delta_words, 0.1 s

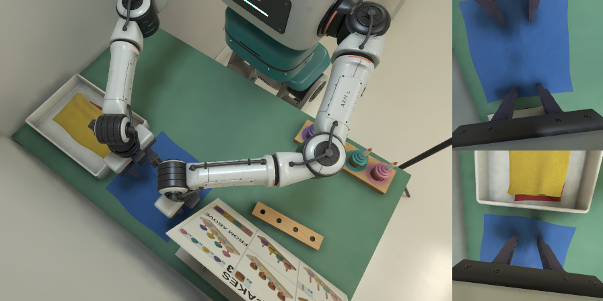R -239 796 259, 0 100 0, 62 0 78, 53. L -105 796 153, -1 100 0, 62 0 78, 52. Base. Camera 1590, 0 93 37, 100 0 0

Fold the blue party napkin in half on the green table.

R down 4 close 6 L left 1 down 3 near 1 tipaway 0 close 5
